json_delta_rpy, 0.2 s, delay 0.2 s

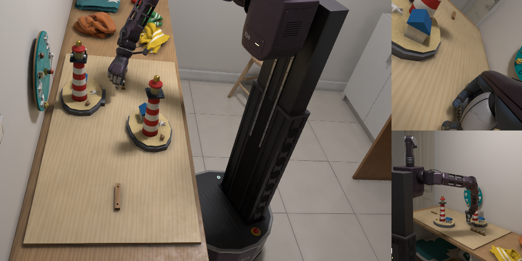R 479 -298 73, 4 -3 -100, 65 76 0, 13, tips 12 21 104, 12 58 106, 6 36 62, -8 33 56, -18 33 50. Base. Camera 966 976 1032, -44 -63 -64, -88 45 17

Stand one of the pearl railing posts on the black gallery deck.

{"arm": {"position": {"x": -10.9, "y": -21.7, "z": -0.2}, "rotation": {"roll": 1.9, "pitch": 3.0, "yaw": 2.8}}}
